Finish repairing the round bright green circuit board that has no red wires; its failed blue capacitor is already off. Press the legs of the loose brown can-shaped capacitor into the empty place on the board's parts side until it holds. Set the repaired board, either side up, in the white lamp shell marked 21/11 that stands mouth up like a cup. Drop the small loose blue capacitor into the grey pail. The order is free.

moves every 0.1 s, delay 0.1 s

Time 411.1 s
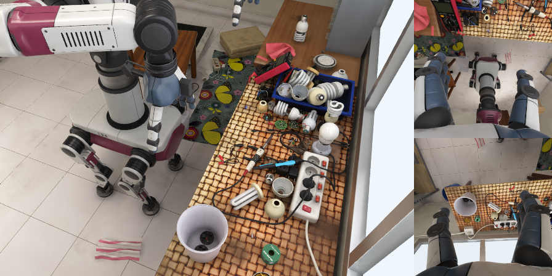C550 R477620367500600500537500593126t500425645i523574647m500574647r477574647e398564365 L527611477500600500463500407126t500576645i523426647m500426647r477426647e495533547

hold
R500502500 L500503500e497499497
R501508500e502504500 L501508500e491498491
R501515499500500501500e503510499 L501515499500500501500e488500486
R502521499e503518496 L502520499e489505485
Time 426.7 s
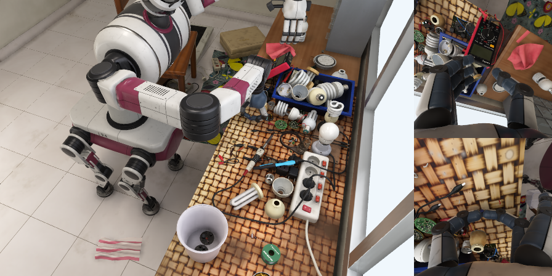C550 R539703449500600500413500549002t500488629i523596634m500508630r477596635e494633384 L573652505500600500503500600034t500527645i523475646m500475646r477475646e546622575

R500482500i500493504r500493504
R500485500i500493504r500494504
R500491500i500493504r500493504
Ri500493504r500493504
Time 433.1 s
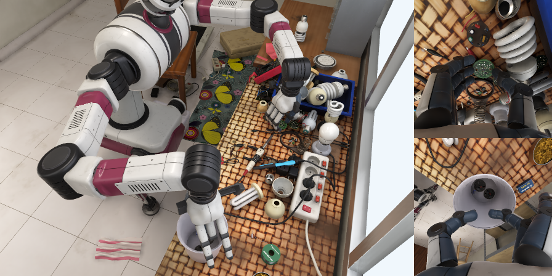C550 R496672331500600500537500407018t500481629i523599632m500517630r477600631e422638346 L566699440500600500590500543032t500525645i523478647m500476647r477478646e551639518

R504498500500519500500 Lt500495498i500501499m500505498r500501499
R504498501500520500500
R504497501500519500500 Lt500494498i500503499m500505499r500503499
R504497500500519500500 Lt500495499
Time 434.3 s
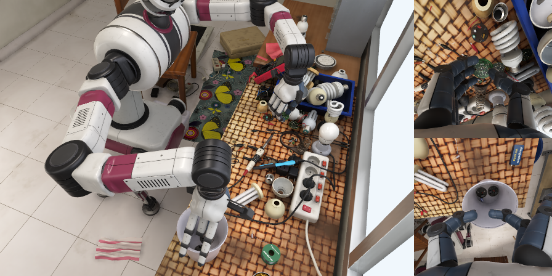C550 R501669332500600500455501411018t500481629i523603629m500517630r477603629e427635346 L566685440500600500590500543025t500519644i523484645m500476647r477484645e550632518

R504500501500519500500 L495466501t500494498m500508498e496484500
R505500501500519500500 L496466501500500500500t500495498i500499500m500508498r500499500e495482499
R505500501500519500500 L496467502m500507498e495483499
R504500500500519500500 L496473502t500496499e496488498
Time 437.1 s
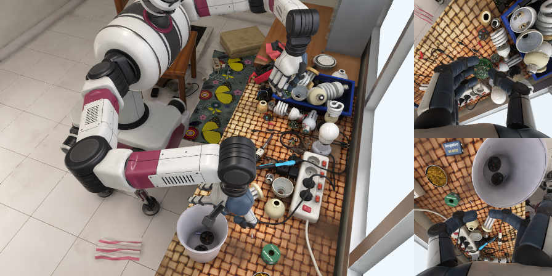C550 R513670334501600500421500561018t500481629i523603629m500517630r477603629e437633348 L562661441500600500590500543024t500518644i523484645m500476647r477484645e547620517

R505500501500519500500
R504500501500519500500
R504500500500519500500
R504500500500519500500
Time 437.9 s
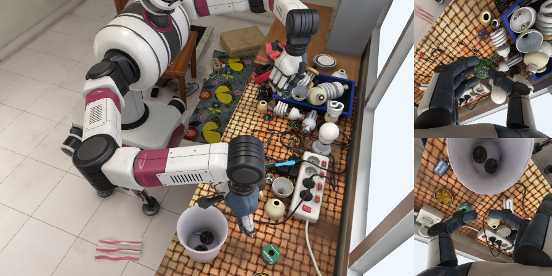C550 R517670334500600500466500594018t500481629i523603629m500517630r477603629e441633348 L562661441500600500590500543024t500518644i523484645m500476647r477484645e547620517

R505500501500519500500e505500501
R504500501500519500500
R504501501500519500500
R505500500500519500500
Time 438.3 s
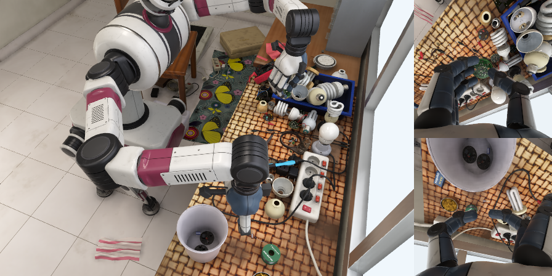C550 R519670335500600500495500600018t500481629i523603629m500517630r477603629e443633349 L562661441500600500590500543024t500518644i523484645m500476647r477484645e547620517

R505499500500519500500
R504500501500519500500
R504501501500519500500
R505500501500519500500
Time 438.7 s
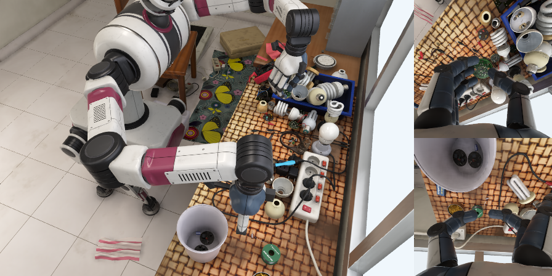C550 R521670335500600500523500597018t500481629i523603629m500517630r477603629e445632349 L562661441500600500590500543024t500518644i523484645m500476647r477484645e547620517

R505500501500519500500
R504500500500519500500
R504501500500519500500
R505501501500519500500
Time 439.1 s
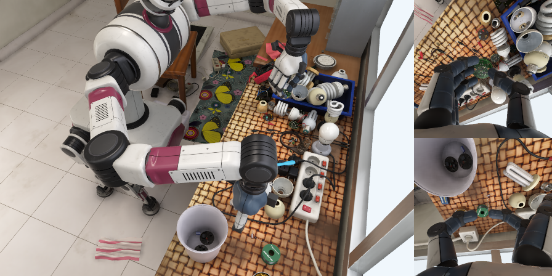C550 R523670335500600500549500587018t500481629i523603629m500517630r477603629e447632350 L562661441500600500590500543024t500518644i523484645m500476647r477484645e547620517

R505500501500519500500
R504500501500519500500
R504500501500519500500
R505500501500519500500
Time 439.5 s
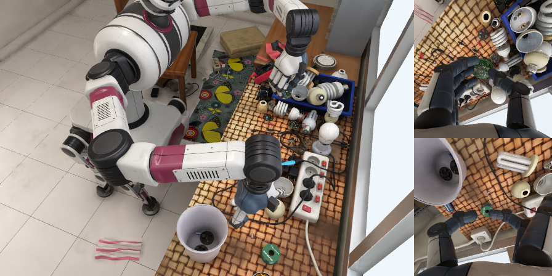C550 R525670336500600500572500570018t500481629i523603629m500517630r477603629e449631351 L562661441500600500590500543024t500518644i523484645m500476647r477484645e547620517

R505500500500519500500
R504501500500519500500
R504501501500519500500
R505500501500519500500
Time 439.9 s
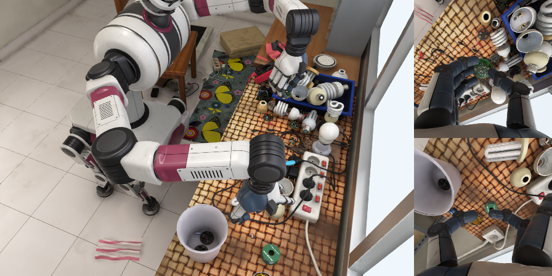C550 R526670336500600500589500546018t500481629i523603629m500517630r477603629e451631351 L562661441500600500590500543024t500518644i523484645m500476647r477484645e547620517

R505500501500519500500e505504501
R504500501500519500500e505503501
R504501500499518500500
R503499500499514500500
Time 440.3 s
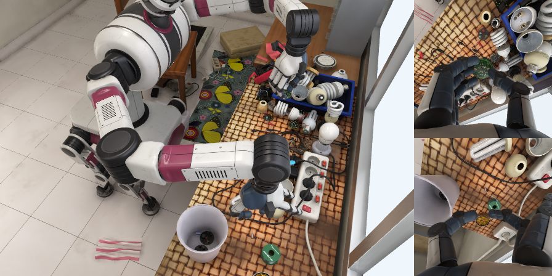C550 R529671336500600500598500520018t500481629i523603629m500517630r477603629e453632352 L563661441500600500590500543024t500518644i523484645m500476647r477484645e547620517

R502500501500509500500
R502501500500506500500
R501501500500505500500
R503500503500504500500e500488503
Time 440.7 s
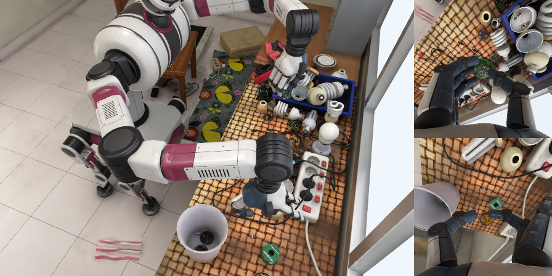C550 R529671336499600500600501506018t500481629i523603629m500517630r477603629e454631352 L562662441500600500590500543024t500518644i523484645m500476647r477484645e547620517

R504501504500504500500e498469507
R501506500500506500500e497459510
R500521498500507499500e498463511
R500536497500507499500e502471512
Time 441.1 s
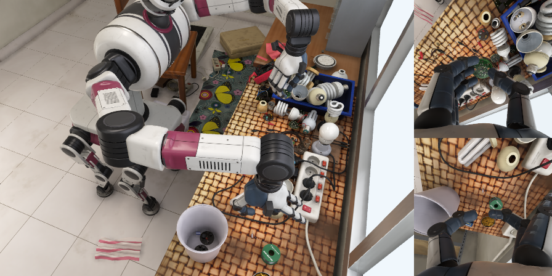C550 R531673337499600500600501499018t500481629i523603629m500517630r477603629e454621355 L562661441500600500590500543024t500518644i523484645m500476647r477484645e547620517

R499545498500505500500e506487508
R498548498e506504501
R499542499e505510498
R499529500e504508498
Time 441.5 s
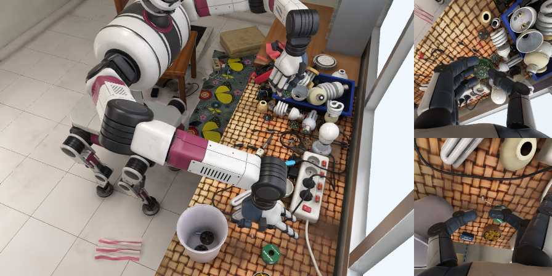C550 R530692336499600500600501493018t500481629i523603629m500517630r477603629e456615358 L562662441500600500590500543024t500518644i523484645m500476647r477484645e547620517

R499514501e501504499
R500505500
hold
hold
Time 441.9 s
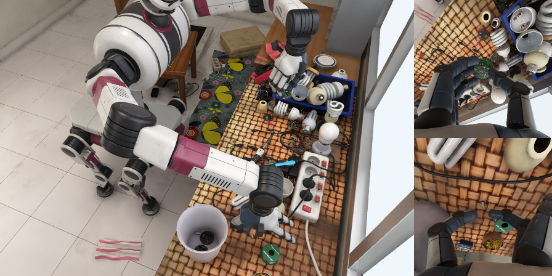C550 R530697336499600500600500493018t500481629i523603629m500517630r477603629e457617358 L562661441500600500590500543024t500518644i523484645m500476647r477484645e547620517

R501507498500499500500
R501514495
R501517496500499500500
R501514498
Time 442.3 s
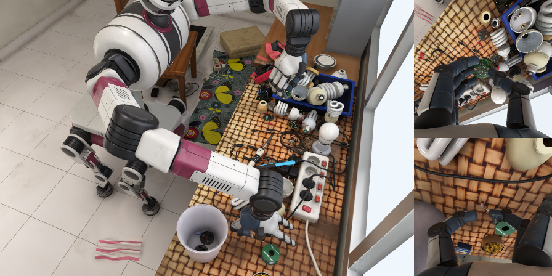C550 R531701335499600500600501494018t500481629i523603629m500517630r477603629e458619358 L562661441500600500590500543024t500518644i523484645m500476647r477484645e547620517

R500509499
R500507499
R500506500
R500505500
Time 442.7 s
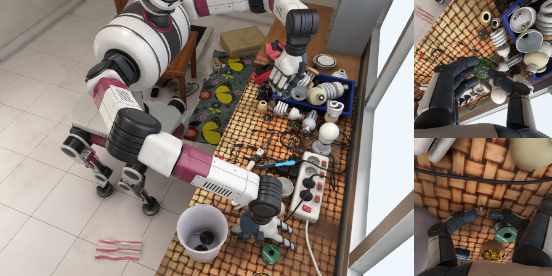C550 R531705335500600500600500495018t500481629i523603629m500517630r477603629e459621357 L562661441500600500590500543024t500518644i523484645m500476647r477484645e547620517

R500503500
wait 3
Rm500500501
R500500500t500504501m500496501
Rt500505500
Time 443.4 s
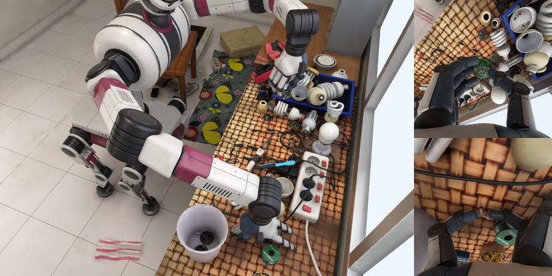C550 R531706335500600500600500495018t500481629i523603629m500517630r477603629e459621357 L562661441500600500590500543024t500518644i523484645m500476647r477484645e547620517

Rm500495500
Rt500504500m500495500
Rt500503500m500495500
Rt500503500m500495500
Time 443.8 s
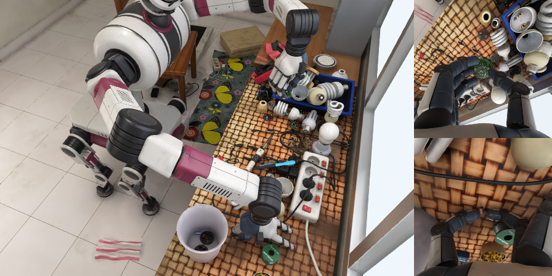C550 R531706335500600500600500495009t500486629i523603629m500512631r477603629e459621357 L562661441500600500590500543024t500518644i523484645m500476647r477484645e547620517

Rt500504500m500495500
Rt500504500m500498500
Rt500501499i500499501m500497498r500499501
Rt500501498i500497503m500495497r500497503
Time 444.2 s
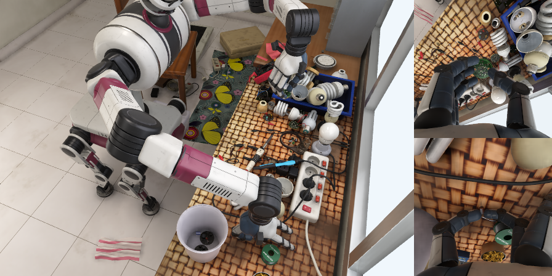C550 R531706335500600500600500495003t500488630i523603629m500509631r477603629e459621357 L562661441500600500590500543024t500518644i523484645m500476647r477484645e547620517

Ri500496504r500496504
Rt500503498i500495504m500494497r500495504
hold
hold
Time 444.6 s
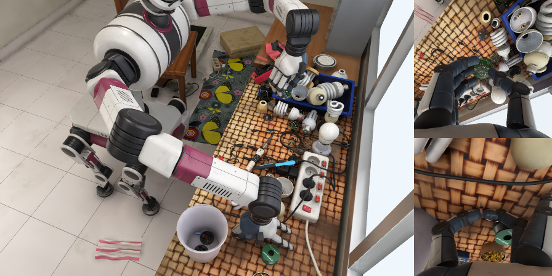C550 R531706335500600500600500495002t500488629i523599632m500507630r477599632e459621357 L562661441500600500590500543024t500518644i523484645m500476647r477484645e547620517

R499501500t500504498i500498502m500494497r500498501
R499495500i500498502r500498502
R499488500t500505498i500497502m500493496r500497502
R500482500t500505497i500497502m500492495r500498501
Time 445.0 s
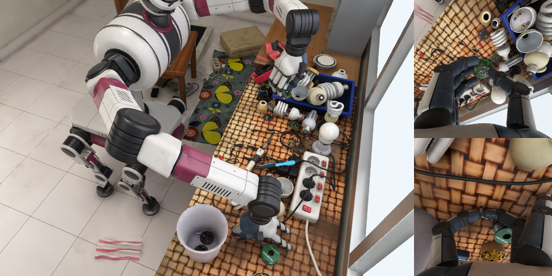C550 R531705335500600500600500495001t500488629i523596635m500507630r477595636e459621357 L562662441500600500590500543024t500518644i523484645m500476647r477484645e547620517

R500480500t500506497i500497502m500491495r500499501
R500481500i500499501m500490494r500500499
R500485500r500501499
R500491500i500501500
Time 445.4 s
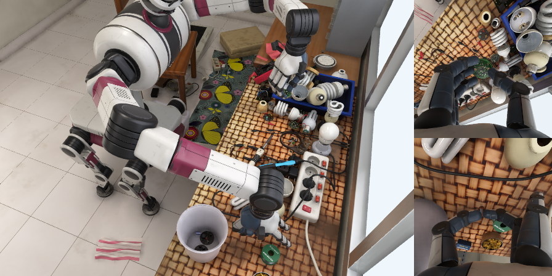C550 R531697335500600500600500495001t500488629i523589640m500508631r477589640e457618358 L562661441500600500590500543024t500518644i523484645m500476647r477484645e547620517

Rr500501499
hold
Ri500497502
R501499501 L500499500499500500500
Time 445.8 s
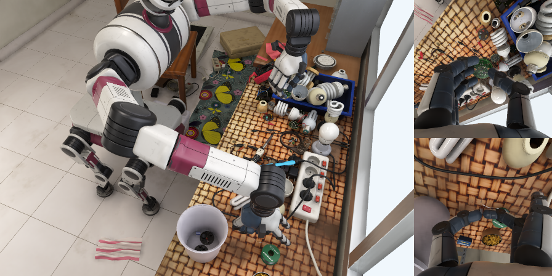C550 R531695335500600500600500495001t500488629i523589640m500508631r477585643e457617358 L562661441500600500590500543024t500518644i523484645m500476647r477484645e547620517

R502493502 L498497497496499501500
R503487504 L497496493492498502500
R503482506 L495494488488498504500
R503478508 L493491485484498506500
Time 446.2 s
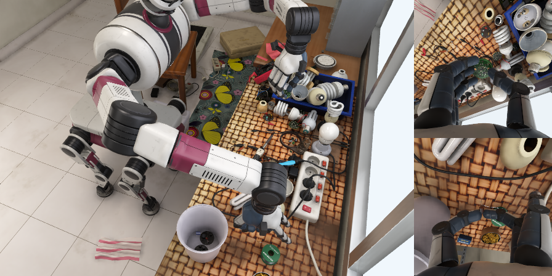C550 R531692336500600500600500495001t500488629i523586642m500508631r477584643e457615359 L562660440499600494589503545024t500518644i523484645m500476647r477484645e547620519

R504474509 L493489484483497507500
R505471510 L492489484482496507500e508514514
R506470510501499500500 L492490485482495508500
R507469511 L492491485483495509500
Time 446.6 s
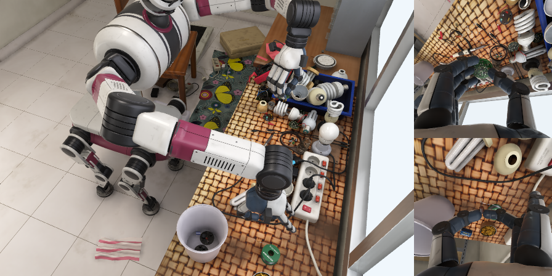C550 R533681339500600500600500495001t500488629i523586642m500508631r477584643e457611361 L558656433491595471586522545024t500518644i523484645m500476647r477484645e550624524

R507468512501499499500 L492490486483495510500
R508469513501498498500 L492490487483494510500
R510473514502496497500 L493491488484494511500
R511476514504494496500 L493492488485495512500
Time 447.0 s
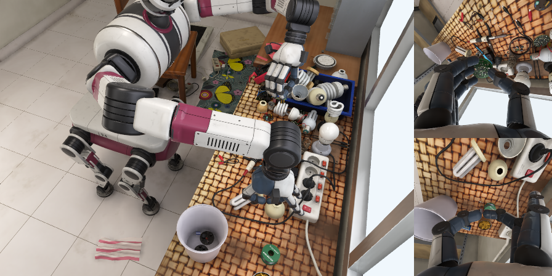C550 R536668344501600501600499497001t500488629i523586642m500507631r477584643e458606364 L555651426482583448578545544024t500518644i523484645m500476647r477484645e552630530

R511479514505492494500 L492491488485495512500e504522510
R512482514505492494500 L493492490485494512500e504524510
R512484514505492494500 L494492491486494513500
R512486514505491494500 L495493491486494513500
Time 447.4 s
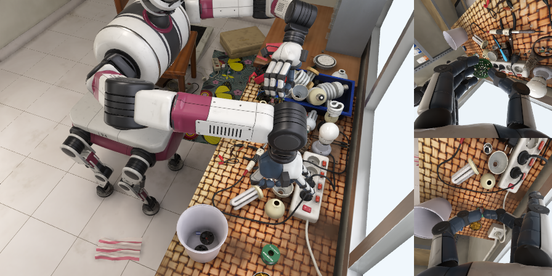C550 R541658351509599507599491507001t500488629i523586642m500507631r477584643e459604365 L551647421474566430565566538024t500518644i523484645m500476647r477484645e554638535

R512486513504491493500 L495492491486494514500
R512486514504492492500 L495492493487494514500
R512487514505492492500e501506496 L496492494488494514500
R512487513505491492500e500508496 L496492494488494514500
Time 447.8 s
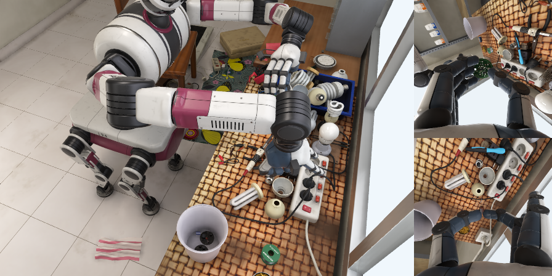C550 R546652357517597515596480518001t500488629i523586642m500507631r477584643e459604366 L549644417470546416547584529024t500518644i523484645m500476647r477484645e555646539

R512487513504491492500e502508496 L497493494488494515500
R512486514503492492500e503508496 L499492496488494515500
R511485513503492492500 L499491496488493515500
R511487513504492492500 L499493496489493515500e497522505
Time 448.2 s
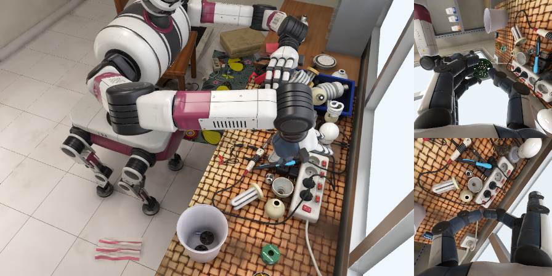C550 R552646363525594523590468529001t500488629i523586642m500507631r477584643e460607364 L548639414471524407525595517024t500518644i523484645m500476647r477484645e555654542

R513487514504492492500e503505499 L500493497489494516500e497521504
R512487514503492491500e504508498 L500492498489494516500e497517504
R512487513503492491500 L501492498489494515500e498512505
R511486513503493491500 L502492499489493515500e498508506
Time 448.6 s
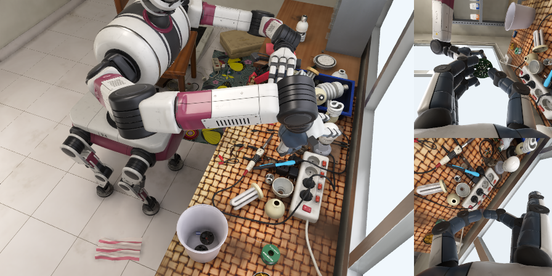C550 R557640369533589531582456538001t500488629i523586642m500507631r477584643e462609364 L548636413477503403502600503024t500518644i523484645m500476647r477484645e554662544

R512486514503493491500 L503493500490493516500e500502507
R511487513502493491500 L503493500491494515500e502490508
R507493508501496494500 L502495500494496509500e502489505
Le501494503
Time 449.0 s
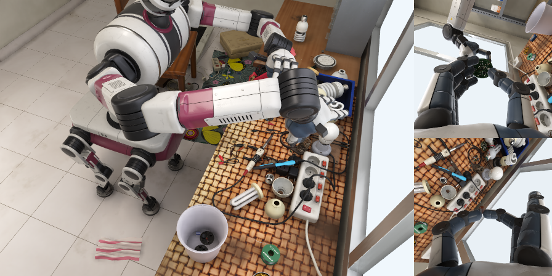C550 R562635374541583538571445544001t500488629i523586642m500507631r477584643e464610364 L549632412488485402480597488024t500518644i523484645m500476647r477484645e554662546

hold
hold
R506492506501497496500 L501493500496498507500e503470505
R511483512502494492500e508505503 L504485502492495513500e504449508
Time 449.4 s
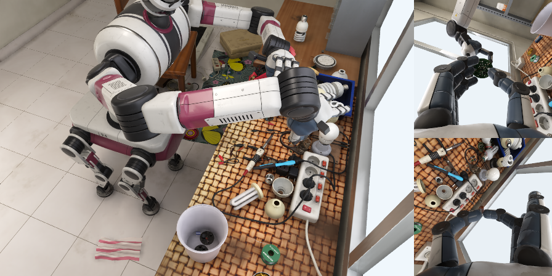C550 R563634375542582539569443545001t500488629i523586642m500507631r477584643e463610364 L550632413490483402477596485024t500518644i523484645m500476647r477484645e554660547

R513479515502493490500e510505504 L508482505491493515500e502455505
R514481514502493490500e510504504 L509486505491492516500
R514481515502493490500 L510487504491492516500
R513479515501494490500 L508486505491493516500
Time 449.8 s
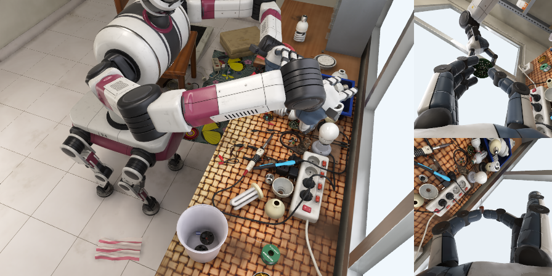C550 R568626381548575545557434549001t500488629i523586642m500507631r477584643e467612366 L552625414503470405460587471024t500518644i523484645m500476647r477484645e555644549

R513479516501494490500 L507487505491493516500
R514480516501494489500 L509489506491492515500
R514481515501494489500 L509490507491491515500
R513480515501495489500 L508490507491491515500
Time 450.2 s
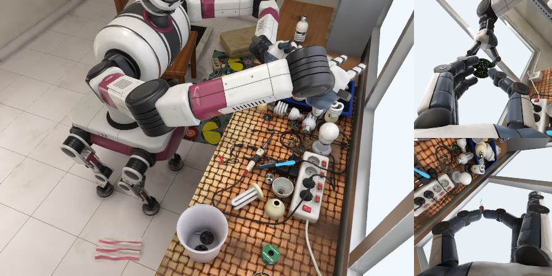C550 R574617388554567551542426553001t500488629i523586642m500508631r477584643e471611369 L557619417522460411445571455024t500518644i523484645m500476647r477484645e555642547

R513480517501495489500 L508494507491491515500
R514481518501495489500 L508499506491491515500
R514482521501495490500 L508500507491491515500
R513483525501496491500 L507499508491490515500
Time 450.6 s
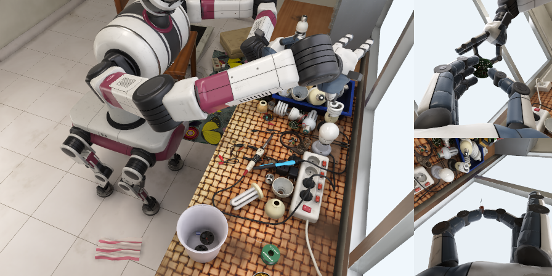C550 R580609395559557556525420554001t500488629i523586642m500508631r477584643e474610372 L561617420542457420439551440024t500518644i523484645m500476647r477484645e555643544

R509489528501497493500e507505503 L506500509491489515500
R506495530500498496500 L506500509491489514500
R504501529500499498500 L507500508491489513500
R500501530 L505498509491490512500
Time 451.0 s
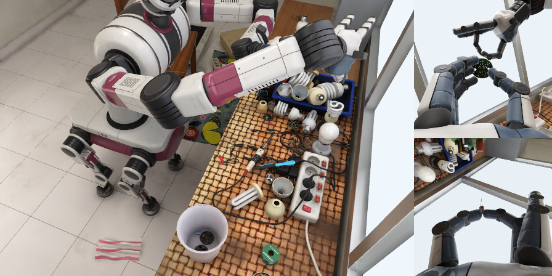C550 R584604406562551560515418555001t500488629i523586642m500508631r477584643e478611374 L564617424562459433440529426024t500518644i523484645m500476647r477484645e555647537

R494503524501500499500 L503498507493492509500
R490505518 L503500505496494507500
R488505513 L502501502498496504500
R489503511
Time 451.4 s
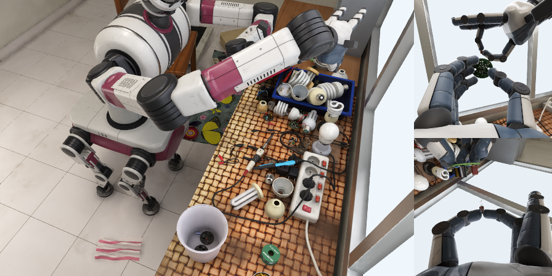C550 R583605417562550560514417554001t500489629i523586642m500508631r477584643e475611372 L566617427575463445446513417024t500518644i523484645m500476647r477484645e554649531

R491503508
R493503505 L500500500
R495502503
hold
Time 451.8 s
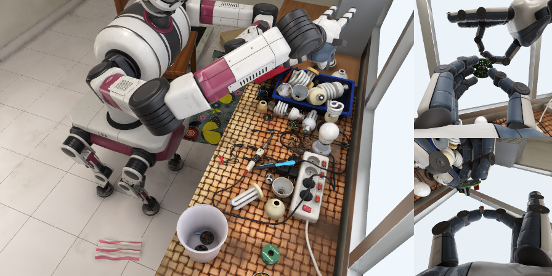C550 R579607420562550560514417554001t500489629i523586642m500508631r477584643e472611369 L566617427576463447447512416024t500518644i523484645m500476647r477484645e554649530

R499500501
hold
hold
hold
R499504500
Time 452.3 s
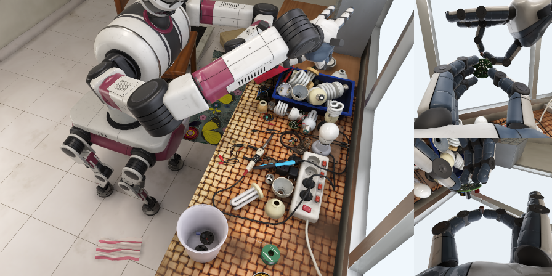C550 R578607421562550560514417554001t500489629i523586642m500508631r477584643e471611369 L566617427576463447447512416024t500518644i523484645m500476647r477484645e554649530

R498508501
R497509502
R496506503
R495504503
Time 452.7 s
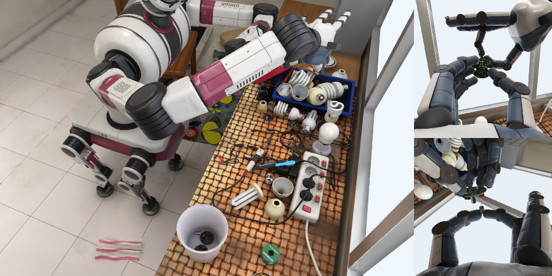C550 R577610422562550560514417554001t500489629i523586642m500508631r477584643e470612368 L566617427576463447447512416024t500518644i523484645m500476647r477484645e554649530

R496502503
R497501502
hold
hold
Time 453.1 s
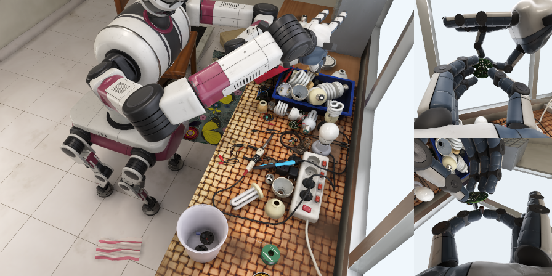C550 R575610423562550560514417554001t500489629i523586642m500508631r477584643e469613366 L566617427576463447447512416024t500518644i523484645m500476647r477484645e554649530

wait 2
R499500500
hold
R499500500
R499501501
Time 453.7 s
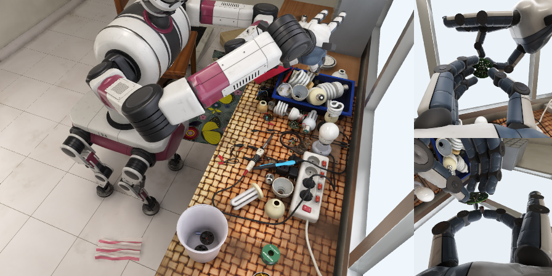C550 R575610423562550560514417554001t500489629i523586642m500508631r477584643e469613366 L566617427576463447447512416024t500518644i523484645m500476647r477484645e554649530

hold
R499500501
R499500501
R498501501
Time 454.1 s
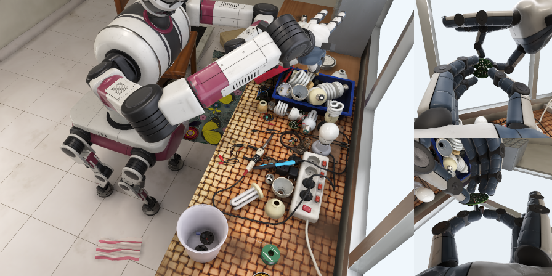C550 R575611423562550560514417554001t500488629i523586642m500508631r477584643e468613366 L566617427576463447447512416024t500518644i523484645m500476647r477484645e554649530

hold
R499500501
R499500501
hold
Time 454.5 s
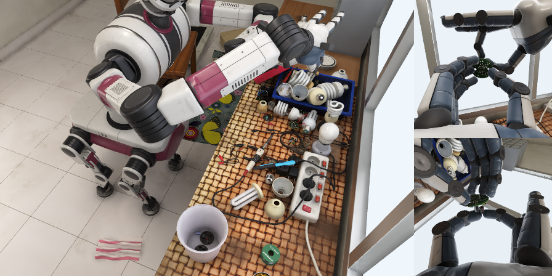C550 R574611423562550560514417554001t500489629i523586642m500508631r477584643e468613366 L566617427576463447447512416024t500518644i523484645m500476647r477484645e554649530

hold
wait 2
R499500501
R498501502
R497501502
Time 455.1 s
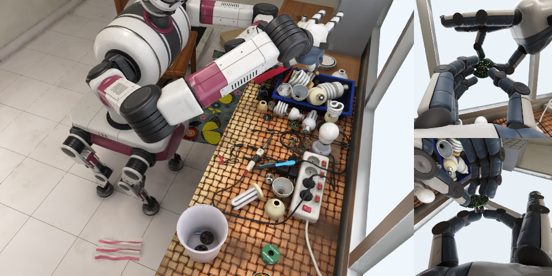C550 R574611424562550560514417554001t500489629i523586642m500508631r477584643e468613366 L566617427576463447447512416024t500518644i523484645m500476647r477484645e554649530

Ri500501499m500489493
R498501501
hold
Rt500504498i500499501m500492495r500504498
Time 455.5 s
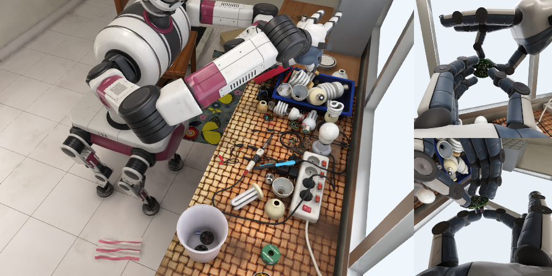C550 R573611424562550560513417554001t500489629i523586641m500508631r477584643e467613365 L566617428576463447447512416024t500518644i523484645m500476647r477484645e554649530

R499500501t500501499i500499501m500497498r500501499
Rt500499500m500501500r500499500
Rt500498500i500499500m500502500r500499501
Rt500496500i500502499m500504500
